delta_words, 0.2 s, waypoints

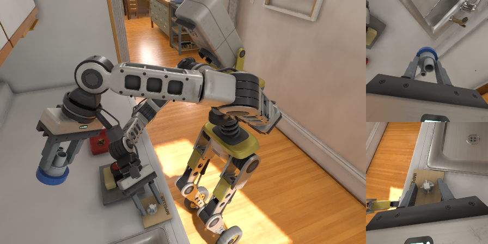R -97 637 385, 46 73 -51, -75 0 -66, 51. L -263 349 316, -51 82 -25, -43 -50 -75, 41. Base. Camera 665, 0 61 79, 100 -1 0

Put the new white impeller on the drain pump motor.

R tipaway 0 close 40 L right 0 close 10
